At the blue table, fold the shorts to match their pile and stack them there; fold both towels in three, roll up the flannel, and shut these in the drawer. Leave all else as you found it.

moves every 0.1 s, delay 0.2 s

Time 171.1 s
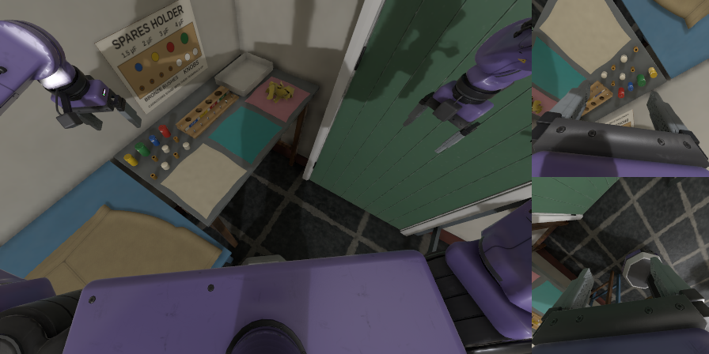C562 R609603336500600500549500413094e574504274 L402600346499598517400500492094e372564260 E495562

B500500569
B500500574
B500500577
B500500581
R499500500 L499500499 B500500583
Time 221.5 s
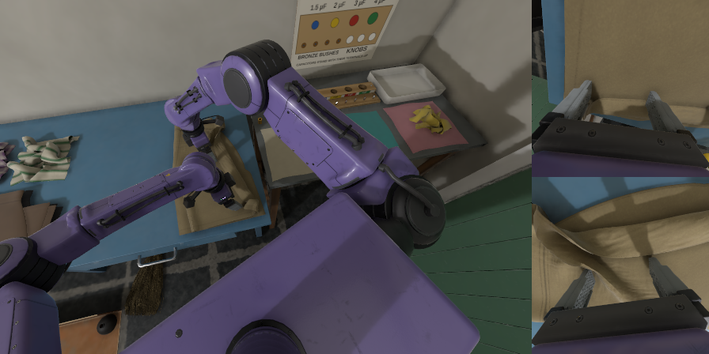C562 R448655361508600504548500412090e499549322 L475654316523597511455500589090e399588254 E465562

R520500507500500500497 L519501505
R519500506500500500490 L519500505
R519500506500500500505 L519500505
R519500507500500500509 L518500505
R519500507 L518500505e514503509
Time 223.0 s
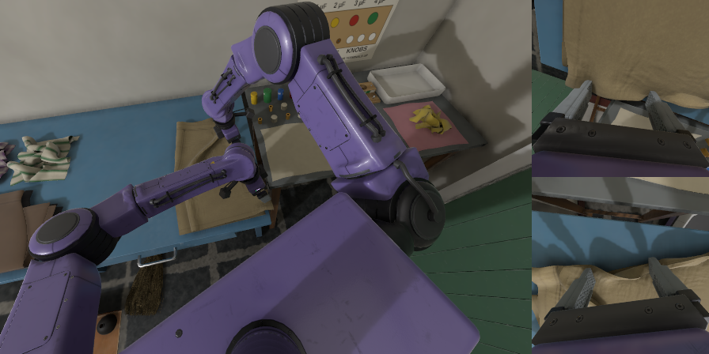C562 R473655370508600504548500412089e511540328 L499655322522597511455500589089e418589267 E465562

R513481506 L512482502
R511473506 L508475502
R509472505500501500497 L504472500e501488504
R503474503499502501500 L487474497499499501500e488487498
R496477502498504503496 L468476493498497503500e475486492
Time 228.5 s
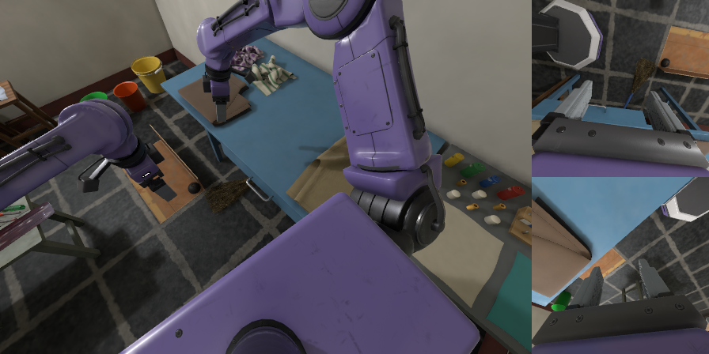C562 R464617375483599496520500402060e528524326 L434615308500600500433500575089e385560239 E465562

B552500500
B560500501
R500501501 B566500501
B570500501
B573500500
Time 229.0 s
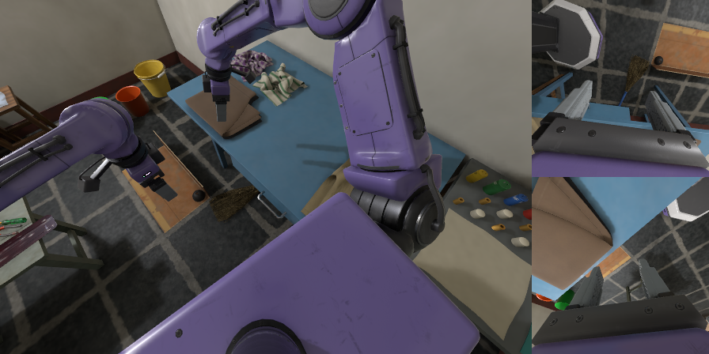C562 R465618375483599496520500402060e530524323 L434615308500600500433500575089e387560237 E465562

B572500500
B569500500
B564500501
L501499498 B557500501
B548500501
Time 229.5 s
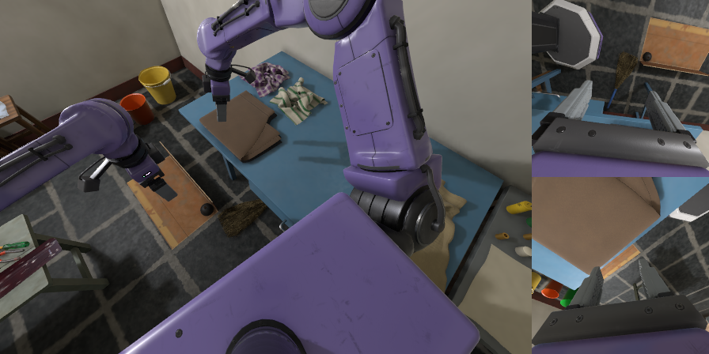C562 R465618375483599496520499402060e530524323 L434615307500600499433500575089e388560236 E465562

B537500500
B525500500
B512500500
B503500498
B499500493
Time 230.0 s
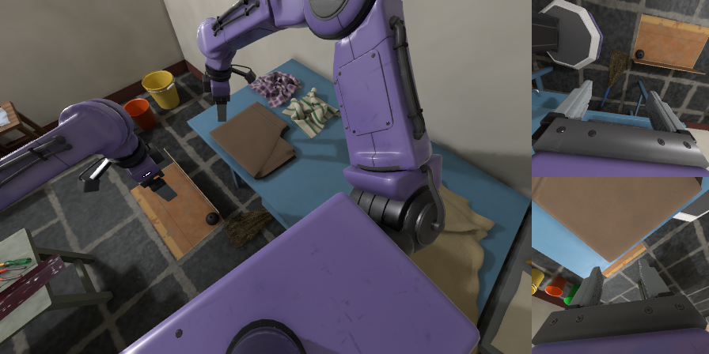C562 R465618375484599496520499402060e529524325 L434616307500600499433501575089e386560238 E465562

B499500485
B500500477
L500501502 B500500470
R501501502 B500500465
B500500459
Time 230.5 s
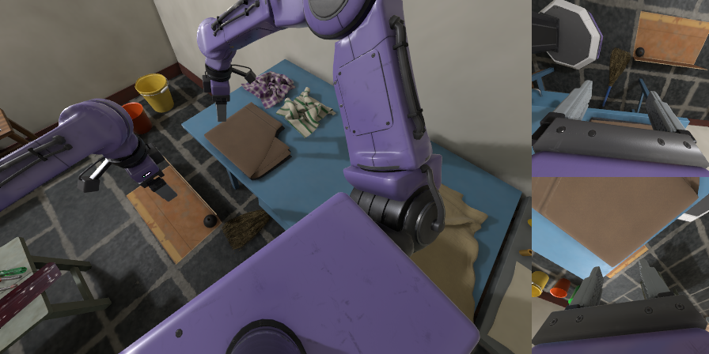C562 R465618375483599496520500402060e527524326 L434615307500600500433500575089e385560238 E465562

R502499499 B500500452
L501500500 B500500446
L501500501 B500500440
R501500501 B500500436
B500500430
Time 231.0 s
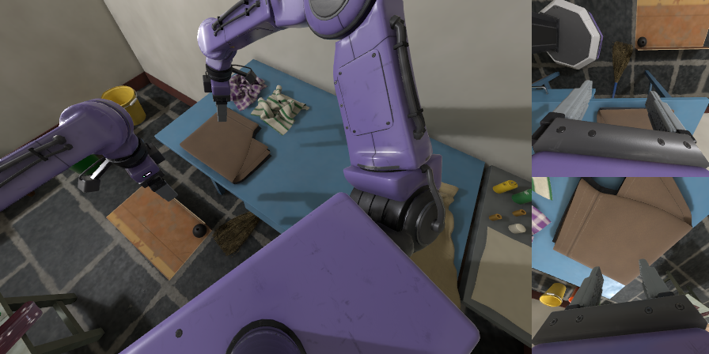C562 R465618375483599496520500402060e526524327 L434615308500600500433500575089e385560237 E465562

B500500426
R501499499500501500500 B500500421
B500500418
R501500500 L501500501 B500500415
B500500413
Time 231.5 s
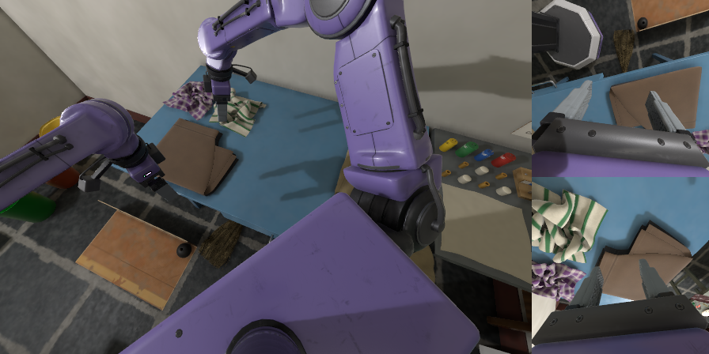C562 R465618375483599496520500402060e525524327 L434615308500600500433500575089e385560236 E465562

B500500410
B500500408
B500500406
B500500406
B500500406
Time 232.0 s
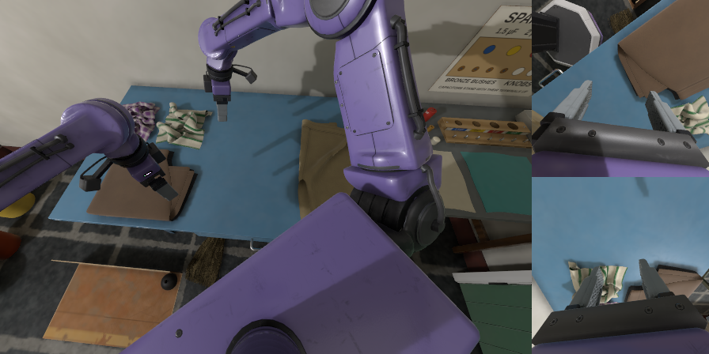C562 R465618375483599496519499402060e525524327 L434615308500600500433500575089e385560235 E465562

B500500406
B500500407
B500500408
B500500410
B500500413
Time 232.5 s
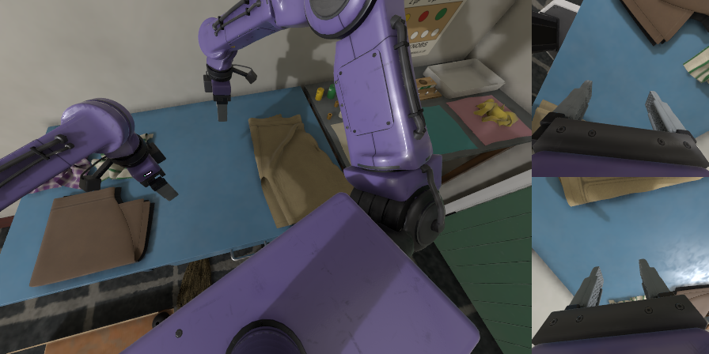C562 R465618375483599496520499402060e525524326 L434615308500600500433500575089e385560236 E465562

B500500416
B500500419
B500500423
B500500428
B500500433
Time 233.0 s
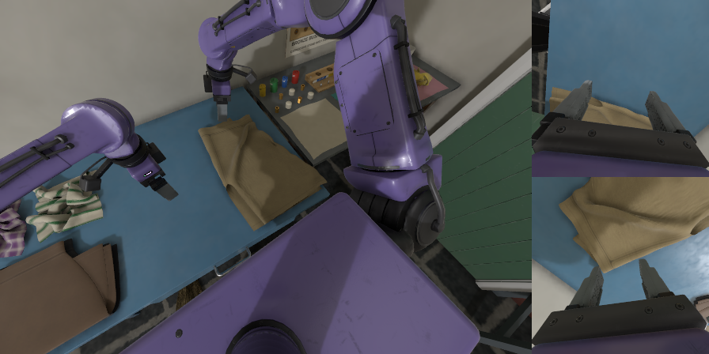C562 R465618375483599496520499402060e525524326 L434615308500600500433500575089e385560236 E465562

L499500499 B500500437
R499499499 B500500442
B500500448
B500500455
B500500461
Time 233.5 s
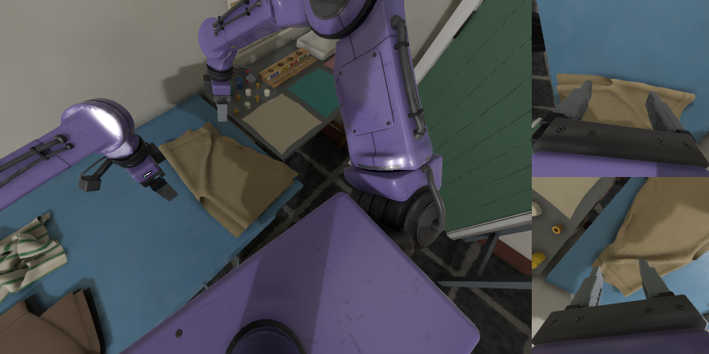C562 R465618375483599496520499402060e526524326 L434615308500600500433500575089e385560237 E465562

R499500499 B500500468
L499499499 B500500474
B500500481
R499500500 B500500488
R499500500500499500500 L499500499
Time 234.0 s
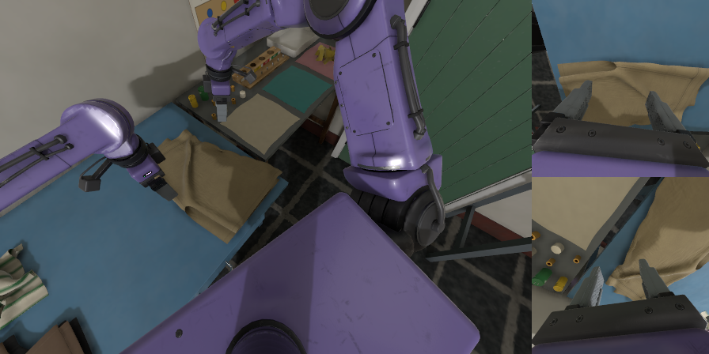C562 R465618375483599496520500402060e527524326 L434615308500600500433500575089e385560238 E465562

hold
R499500499
hold
hold
hold
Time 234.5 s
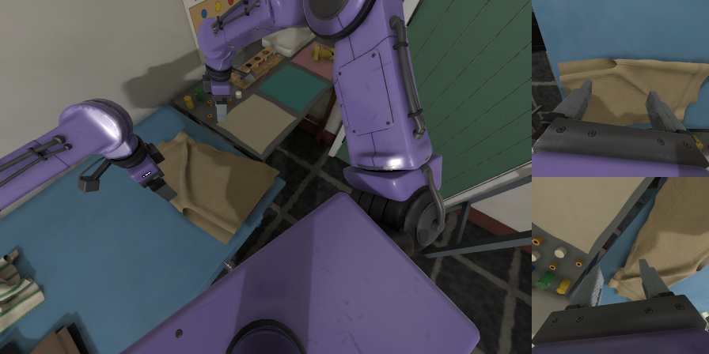C562 R465618375483599496520500402060e528524326 L434615307500600500433500575089e385560239 E465562

E502500
E519500
E548500
E582500
E608500
E615500
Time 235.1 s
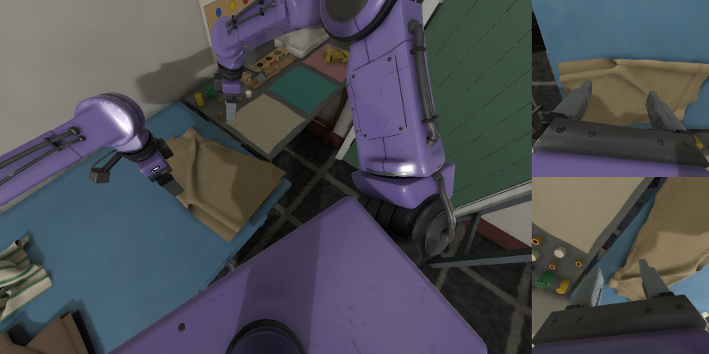C562 R478618378483599498511500401060e536524323 L441615313500600500441500580089e386560250 E470562

E601500
E568500
hold
hold
hold
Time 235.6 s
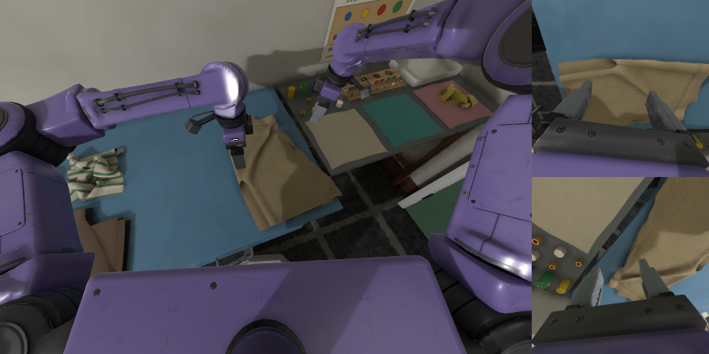C562 R548618372484599506463500407060e574524297 L485615333500600500485500599089e407560302 E498562

hold
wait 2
R494503490500503500500 L498504508501493499500
R488507480499506499500 L496507516502486499497
R482510472499508498500 L493511523502481499500
R481510470498509498500 L492511524502479499500
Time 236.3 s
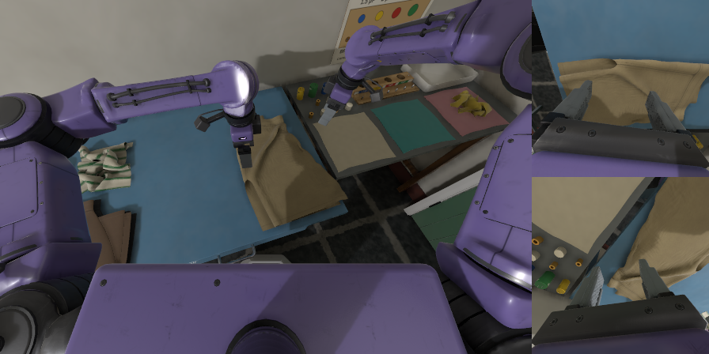C562 R552618370484598506460500408060e575524294 L488615334500600500487500599089e409560305 E500562

R481510470498509498500 L493511524503479498500e500507501
R482510470498509499500 L494511524503479498500
R482510471499509499500 L494511524503479498500
R482510470499509499500 L493511524503479498497
R482510470498509499500 L493512524503479498500
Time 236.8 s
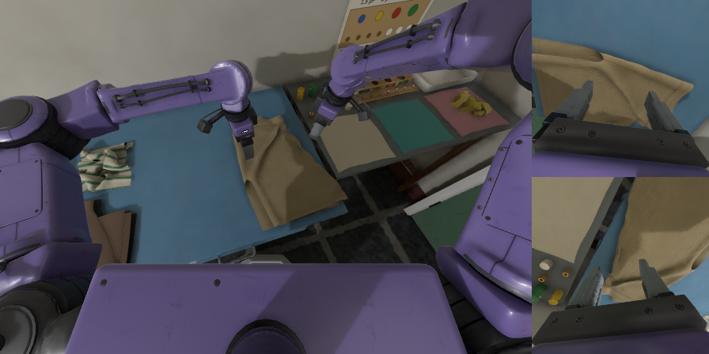C562 R544622358487599506449499414060e569518290 L485620344502600503458498591086e409562305 E500562

R482510470498508498500 L493511524503480499500
R482510470498508498500 L493512524503480499500e503507502
R482510470498508498500 L493511524503480499497
R482510470498509499500 L493512524503479498500
R482510470498509499500 L493510524503479498500
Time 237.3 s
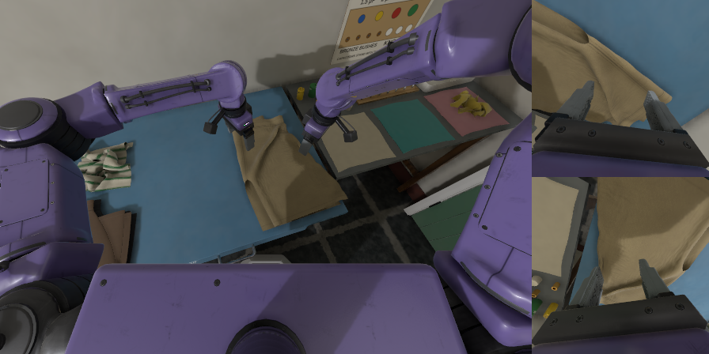C562 R536627346491599506438499422060e560514285 L482625354502600508433496574083e410563306 E500562

R481511470499509499500 L493511524503479498500
R482510470499509499500 L493511524502479498497
R482510470498508499500 L493511524502479498500
R482510470498508499500 L493511524503479499500e510507505
R482511470498508498500e482499492 L493511524503480499500
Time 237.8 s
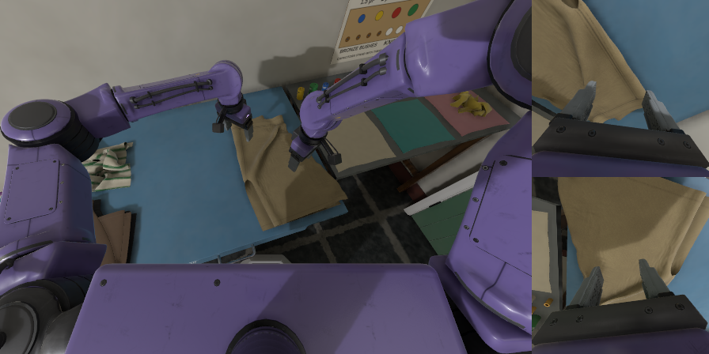C562 R528631333493600505428499431060e551511281 L479630364502599512413495549077e412565307 E500562

R482511470498509498500e486500493 L493511524503480499497
R482510470498509498500e489500494 L493511524503480498500
R483509472499508499500e492501496 L493511522503480498500
R488507480499506499500e501500502 L496507516502486499500
Re513501508
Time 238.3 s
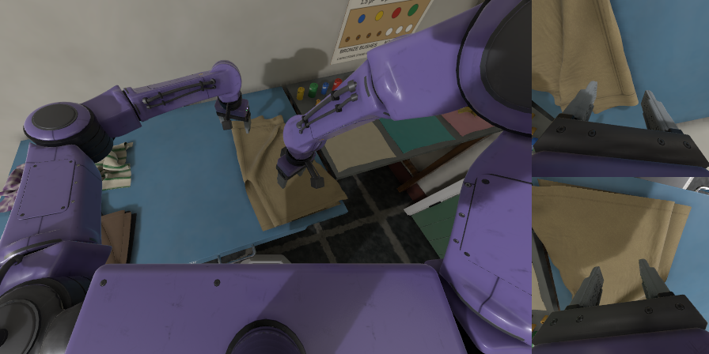C562 R520636320496600503420499440060e544511277 L476635375499599515402496521074e417568309 E500562

R498501497e522502514
Re526503515
Re527504516 L500500500
R498501498e524505514 L499501501501498500500
R493504489500503500500e511504509 L497504508501492499500
